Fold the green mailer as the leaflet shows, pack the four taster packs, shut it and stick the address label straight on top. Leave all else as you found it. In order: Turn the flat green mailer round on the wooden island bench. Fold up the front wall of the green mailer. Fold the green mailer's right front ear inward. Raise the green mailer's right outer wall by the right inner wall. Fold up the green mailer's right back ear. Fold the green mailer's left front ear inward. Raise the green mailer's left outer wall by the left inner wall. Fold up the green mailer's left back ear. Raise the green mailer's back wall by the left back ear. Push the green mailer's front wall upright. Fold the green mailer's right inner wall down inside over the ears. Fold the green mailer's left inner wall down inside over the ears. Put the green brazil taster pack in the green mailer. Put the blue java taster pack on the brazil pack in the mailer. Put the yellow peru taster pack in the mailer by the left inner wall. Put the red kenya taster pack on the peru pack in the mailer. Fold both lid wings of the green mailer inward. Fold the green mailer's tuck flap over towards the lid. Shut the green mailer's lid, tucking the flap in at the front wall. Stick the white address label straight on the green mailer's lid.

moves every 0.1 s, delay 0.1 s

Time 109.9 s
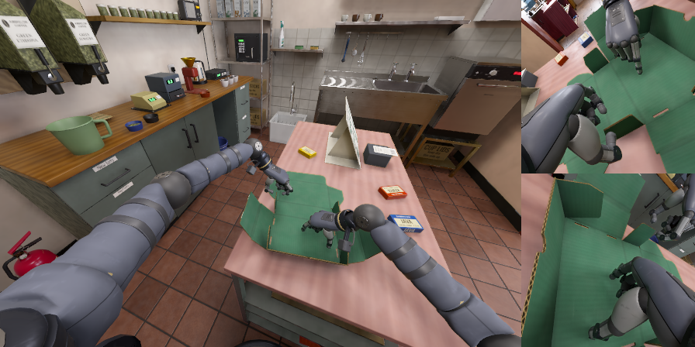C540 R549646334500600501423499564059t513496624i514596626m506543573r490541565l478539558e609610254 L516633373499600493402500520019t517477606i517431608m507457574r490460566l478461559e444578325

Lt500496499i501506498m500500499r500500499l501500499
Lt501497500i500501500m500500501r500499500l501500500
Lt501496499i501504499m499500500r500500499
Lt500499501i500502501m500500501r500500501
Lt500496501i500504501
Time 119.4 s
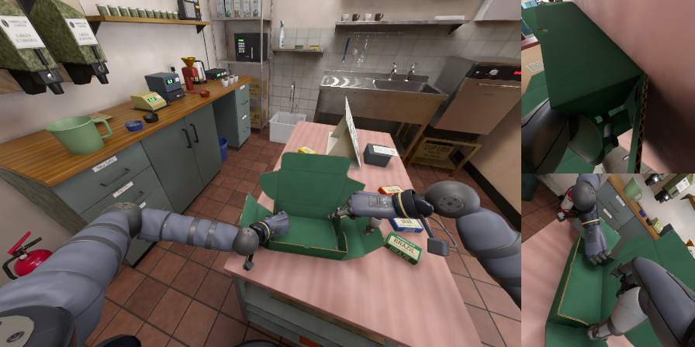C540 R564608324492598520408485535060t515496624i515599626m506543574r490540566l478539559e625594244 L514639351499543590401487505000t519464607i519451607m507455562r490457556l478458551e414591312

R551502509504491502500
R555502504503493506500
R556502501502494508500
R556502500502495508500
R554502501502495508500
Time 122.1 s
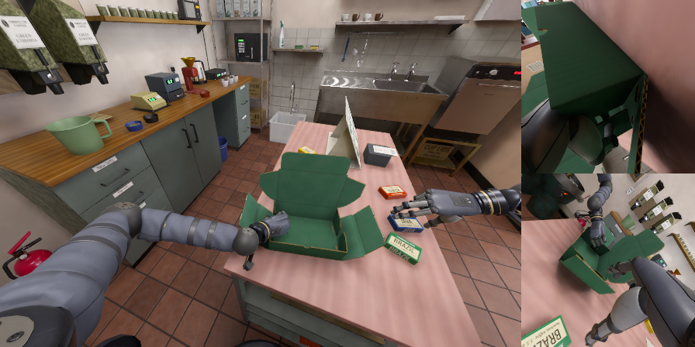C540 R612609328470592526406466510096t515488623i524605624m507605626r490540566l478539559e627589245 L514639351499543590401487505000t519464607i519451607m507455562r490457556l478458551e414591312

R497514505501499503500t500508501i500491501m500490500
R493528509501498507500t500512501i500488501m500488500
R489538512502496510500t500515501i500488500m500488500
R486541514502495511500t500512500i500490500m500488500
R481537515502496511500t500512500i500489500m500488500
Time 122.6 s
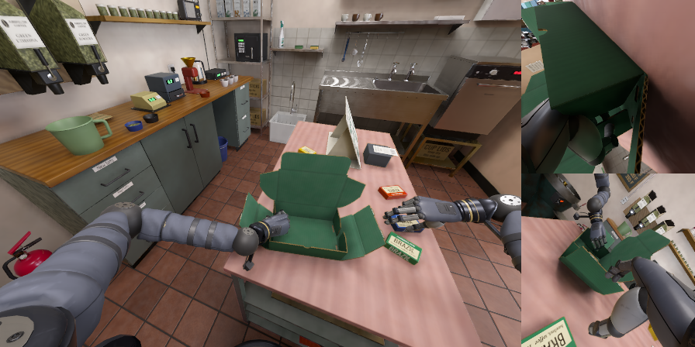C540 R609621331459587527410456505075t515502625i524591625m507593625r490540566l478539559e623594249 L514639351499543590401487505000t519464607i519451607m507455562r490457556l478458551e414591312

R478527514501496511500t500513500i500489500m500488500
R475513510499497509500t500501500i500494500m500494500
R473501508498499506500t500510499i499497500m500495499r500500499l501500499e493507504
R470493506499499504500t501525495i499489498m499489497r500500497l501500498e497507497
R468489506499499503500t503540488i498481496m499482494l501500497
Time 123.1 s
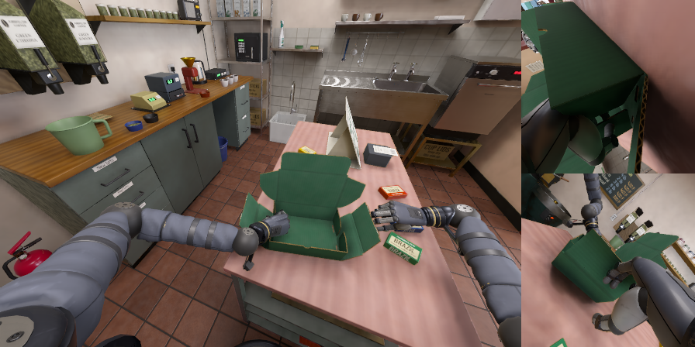C540 R595629337444579524419442501046t515517624i523579626m507578625r490540565l479540559e615600257 L514639351499543590401487505000t519464607i519451607m507455562r490457556l478458551e414591312

R467490506501500502500t503534488i499481496m499482495r500500497
R467493507504500501500t499480505i501507502m501509504r500500502l500500502
R467498507506500501500m501518506r500500502l500500502
R469502506508500501500m501520505r500500502
R474510505510499502500t499490501i501505500m500507501r500500501l500500501
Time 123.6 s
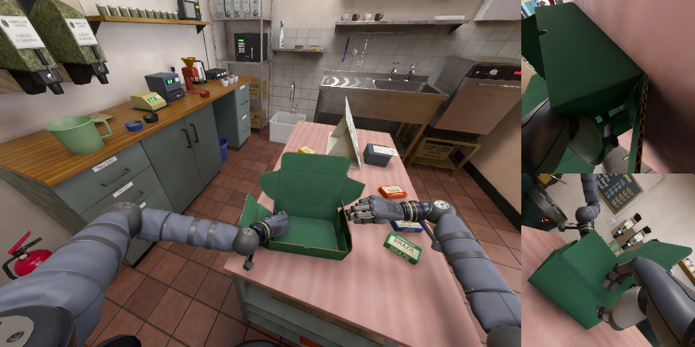C540 R577625339441576528420439497037t516523624i523573625m506577626r490540565l479540559e612606255 L514639351499543590401487505000t519464607i519451607m507455562r490457556l478458551e414591312

R480516505512499502500m500498500r500500501
R485517503511501496500i501506501m500495499
R488514501508504489500i500504501
R491509499507506485500
R492507499505507483500e511499480
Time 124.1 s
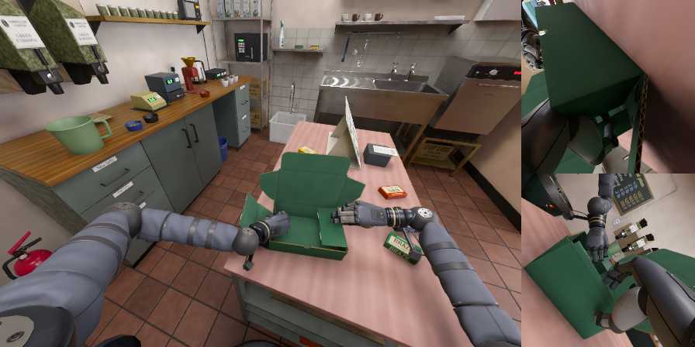C540 R569631341448574543416447488045t515517625i523578626m507577626r490540566l479539559e608612251 L514639351499543590401487505000t519464607i519451607m507455562r490457556l478458551e414591312

R493507499503508483500i501500500e512496482
R494507498502509483500i501500500e511495485
R495508498501509483500i501500500e510495487
R495507498500509484500i501500500
R495507499500509485500i501499500
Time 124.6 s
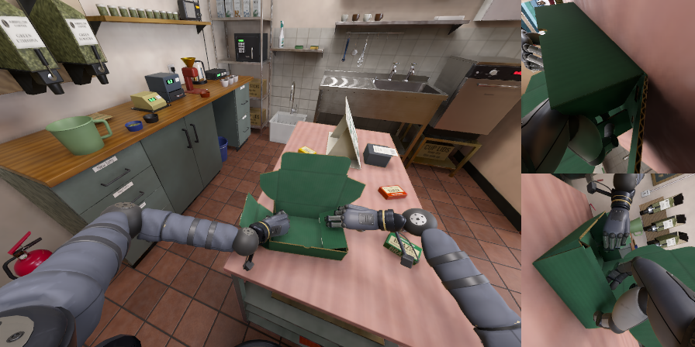C540 R566633340479582553403476500044t515517625i524577625m507577625r490540566l479539559e614611242 L514639351499543590401487505000t519464607i519451607m507455562r490457556l478458551e414592312

R496507499500508486500
R498504500500505491500
R500502501
hold
R501502501500500500500
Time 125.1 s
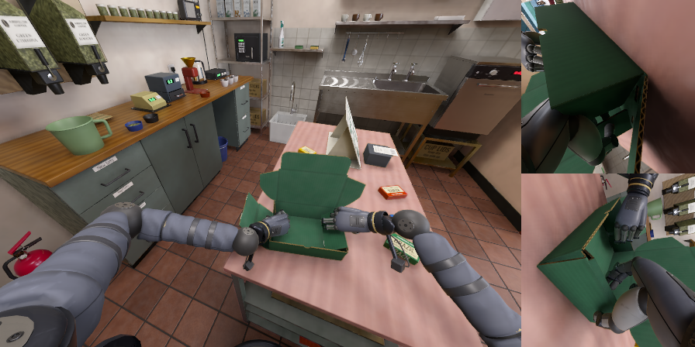C540 R566635339498584555401491510044t515517625i524576625m507577625r490540566l479539559e616609241 L514639351499543590401487505000t519464607i519451607m507455562r490457556l478458551e414592312

hold
hold
hold
Ri500500501
R500502502500498501500t500505500m500495500
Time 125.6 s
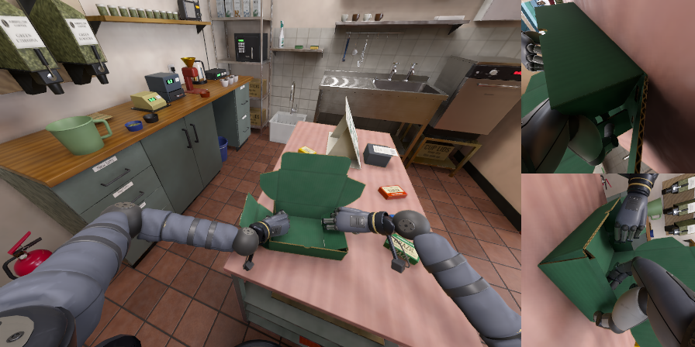C540 R566635339498584555401491510044t515517625i524576625m507577625r490540566l479539559e616609240 L514639351499543590401487505000t519464607i519451607m507455562r490457556l478458551e414591312

R502505503500495502500i499500500
R504509503500493503500t500505500m500495500
R504510503500491504500t500506499i500494499m500498499
R503510503500492504500r500500499l500500499
R502512503t500506498i500493499m500497499r500500498l500500498
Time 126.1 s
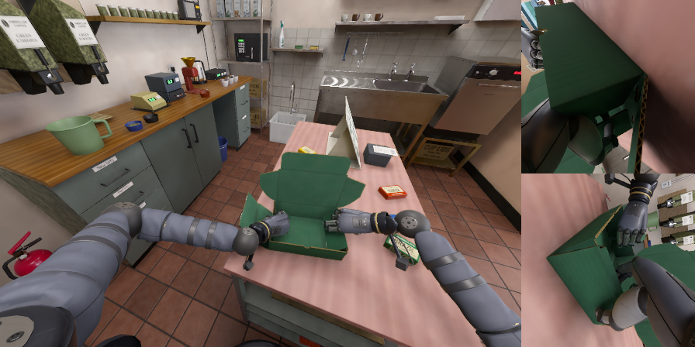C540 R567638340487583554401486498032t515524624i523573625m506571625r490540565l479539559e615609242 L514639351499543590401487505000t519464607i519451607m507455562r490457556l478458551e414591312

R502516502t501507499r500500498
R502520502499500497500t501508499i500496500m500497500r500500498l501500498 L498512499
R503523501498499496500t501509499i500496500m500498500l501500498
R504525500497499496500t501509498i500495499m500498499r500499499
R504526500497500497500t501510498m500498499l500501498
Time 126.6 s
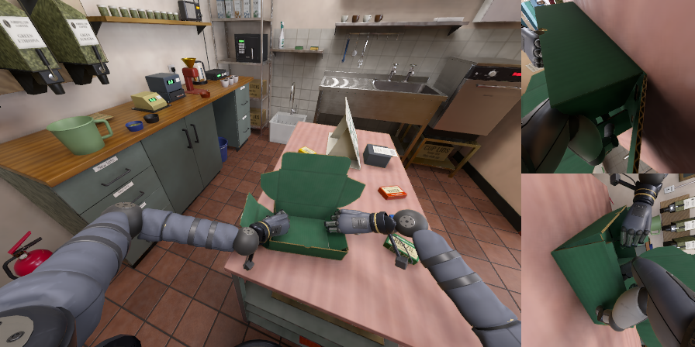C540 R567639341489583555401489496027t515526623i523569625m506567624r489543561l479540556e615610244 L514639352499543590401487505000t519464607i520451607m507455562r490457556l478458551e415592313

Rt501510498i499495499r500499500
Rt501511498m500498500r501499500l500501498
R504524500498499501500t501511498r501499500l500501498
Rt501510498l500501498
R503521499t502514497i500494499m500498499
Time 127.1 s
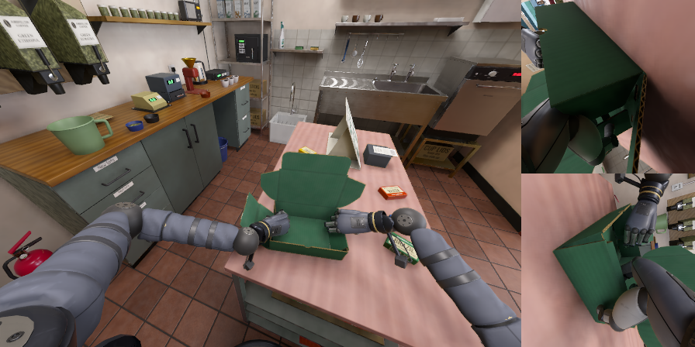C540 R568640341492584554400493496023t515527623i523567624m506564624r489545559l478541553e615609245 L514639352499543590401487505000t519464607i520451607m507455562r490457556l478458551e415592313

R503514496498500502500t502515497r501497500l501500500
R502508495t502516496i499493499m499498499l501499501
R502504496t503519495i499490498m499495499
R503502497t504520494i499489497m500494498
R503500499t504521494i499488497m500494498r500498500
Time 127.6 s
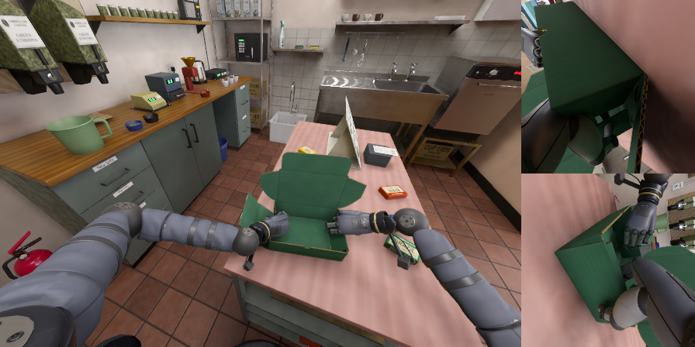C540 R568639339492584553400493497019t514530623i523567625m506562623r490544559l479540553e615608243 L514639351499543590401487505000t519464607i520451607m507454562r490457556l478458551e414592312

R503500501t503521493i499486496m500493497
R503500501t503522492i499485496m499491497
R503500501t503523491i498483495m499490496
Rt503524491i498483495m500489496
R503501502t503525490i497482494r500499499l500501500
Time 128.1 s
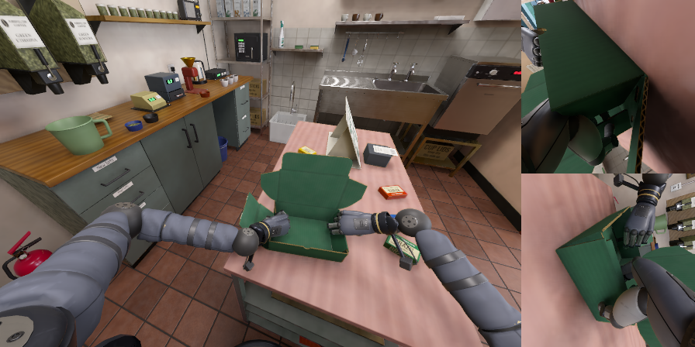C540 R569639338491584553400492496015t514533623i524566625m506561623r490543559l479540553e616608242 L514639351499543590401487505000t519464607i520451607m507454562r490457556l478458551e414592312

R503504502t503526490i497482494m500489496l500501499
R503507502t503527489i497481494m499488495
R502510501t503528488m498487494
R502512502t504529487i497481493
hold
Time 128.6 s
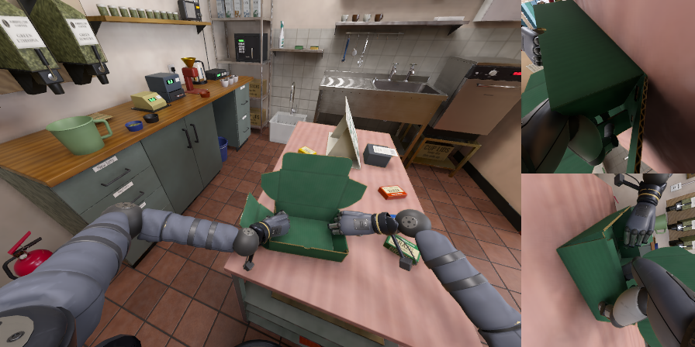C540 R569639339491584553400492496012t514534623i524563625m506559623r489544558l478541552e616609242 L514639351499543590401487505000t519464607i520451607m507455562r490457556l478458551e414592312

R503512502t505531485m500488494r501499499
hold
Rt505533484i498481492m500487493l500500499
L498509500505500500500t501486492i503511492
R502512501t506534483i497480492m498486493 L500504501503500500500t500497499i500502499
L500498502501500500500t500501500i500499500
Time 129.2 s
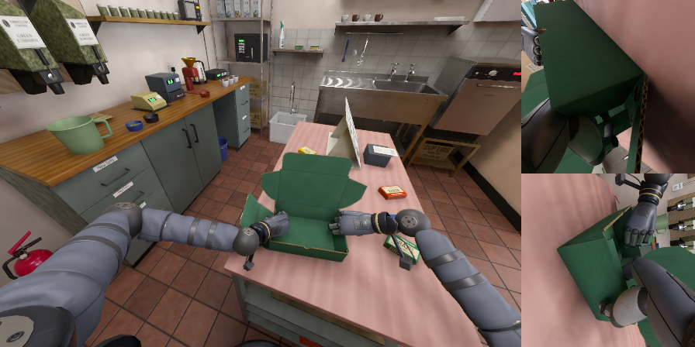C540 R569639339492584553400493496010t514535623i525562625m507558623r490545557l478541552e616608243 L514639351499543590401486505000t519464607i519451607m507455562r490457556l478458551e415592312

L500493502t501503500i500498501e498494502
L499485502501500499500t501504500i500496501
L498476501498501499500t500506499i499491500m500501502r500501501l500501501
L496472500493501498500t499513500i498483500m500501505r500501502
L495475500487500498500t497520502i497478499m500500506r500502506l500501504
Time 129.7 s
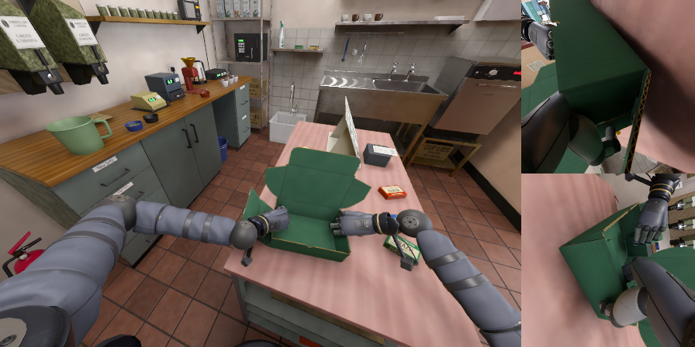C540 R570640339492584553400492497008t514536622i524561625m505556622r490544556l478541551e616608242 L513631351500546589401488506007t519471606i519443608m507455564r490457556l478459551e412587314

L496480499483500497500t496517510i497478508m500500506r500501504
L498482498481501497500t497511509m500500506r500501507l501501506
L498483498481501497500t499503503i499492506m500501505r500501505
L497483499481501497500t500501501r500501503l501501504
L496484499480501496500t499500500r500500502
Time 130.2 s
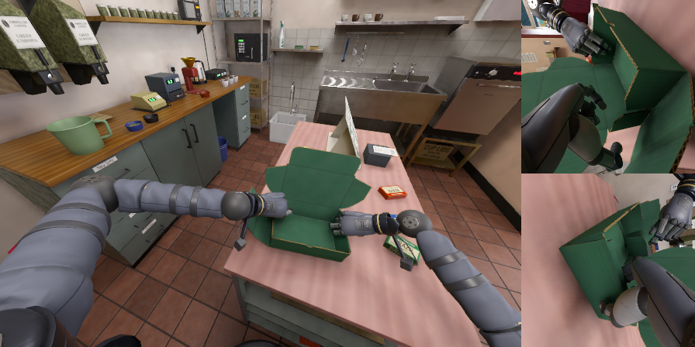C540 R570640339492584553400492497007t514536622i524560625m505556622r490544556l478541551e616608242 L511621348504571570401496510039t515491615i515417616m507456573r490460565l479461558e407572316

L495484499480501496500t500500501r500500501l500500501e493469500
L492485499481501497500e492472498
L487485502481502496500
L479487504481503495500
L466491509484504494500
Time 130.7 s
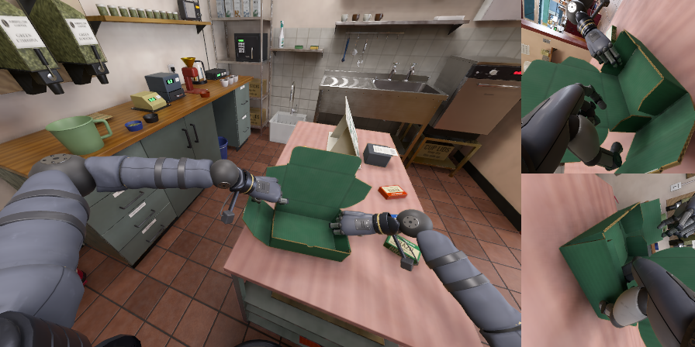C540 R570639339491584553400492497007t514536622i524560625m505556622r490544556l478541551e616608242 L506612347512590541401507512040t515491616i515416616m507456574r490460566l479461560e401558315

L456495513487505492500
L450499515490505491500
L447501516493506492500
L446502516494506492500
L450501516494506492500
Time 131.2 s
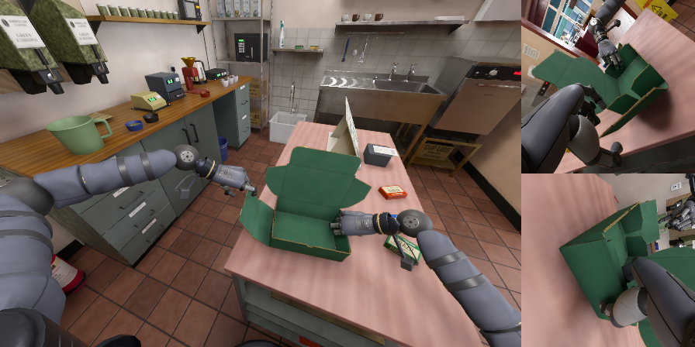C540 R570639339492584553400492497007t514536622i524560625m505556622r490544556l478541551e616608242 L481610352528593522405524519039t515491616i515416616m507456574r490460566l479461560e386562301

L458501514495505494500e492503490
L470501511496504496500
L486501506498502498500
hold
hold
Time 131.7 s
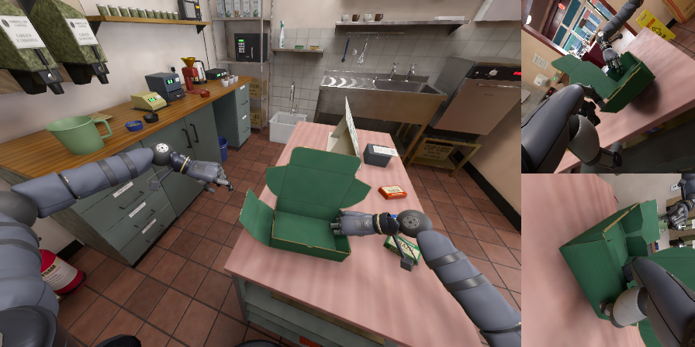C540 R570640339492584553400492497007t514536622i524560625m505556622r490544556l478541551e616608242 L465610357538592514409534523039t515491616i515416616m507456574r490460566l479461560e381564295

R497511502499499498500
R496511502498499495500
R495511502498500493500 L500502502
R496511502498500493500
hold
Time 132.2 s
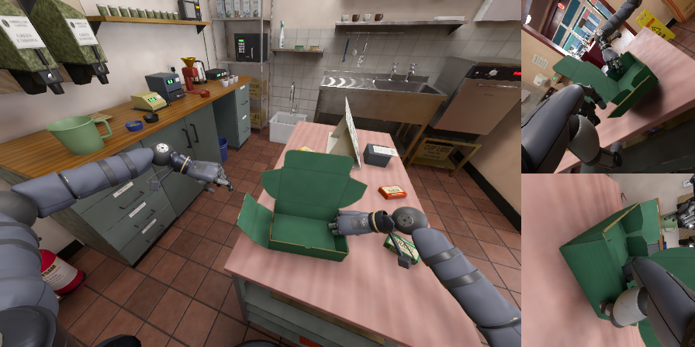C540 R569640339499585552400501497007t514536622i523560625m505556622r490544556l478541551e616608244 L465610357537592514409534523039t515491616i515416616m507456574r490460566l479461560e381564295

hold
hold
Lt500501500i500498501m499500501
Lt501505504i501493506m499499512
Lt501512507i504486508m498486535
Lt497517507i505486507m499463546
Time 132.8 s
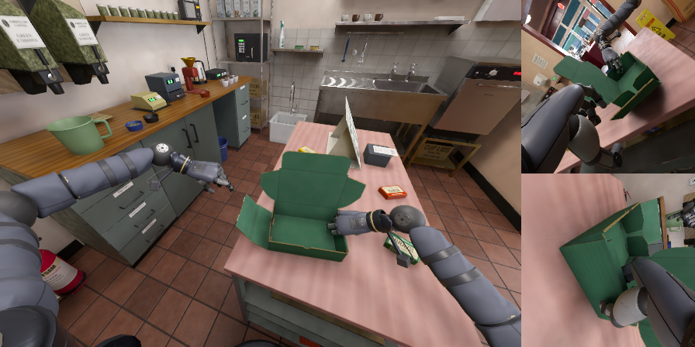C540 R569640339501586551400503497007t514536622i523560625m505556622r490544555l478541551e616607245 L465610357537592514409534523046t516494619i516410621m506457583r490460566l479461560e381564295

Lt500515503i506490503m501443535
Lt501508500i505495500m502454515
Lt501503499i503497499m502473501
hold
hold
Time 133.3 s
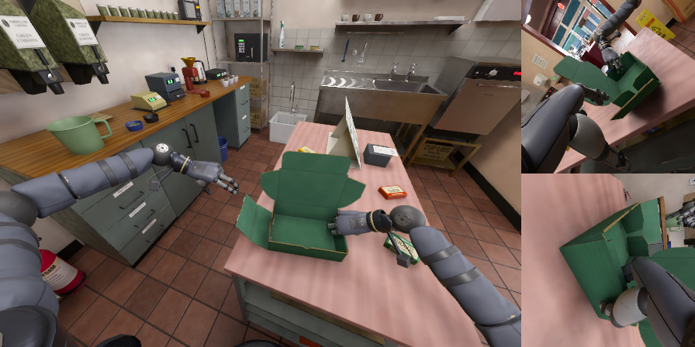C540 R569640339501586551400503497007t514536622i523560625m505556622r490544555l478541551e616607245 L465610357537592514409534523096t516511623i523396625m507396626r490460566l479461560e381564295

Lm500499500
Lt500501500
hold
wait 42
L503515502498501496500t500487501i500506500m500508500
L506530501496501492500t500483501i500511500m500512500
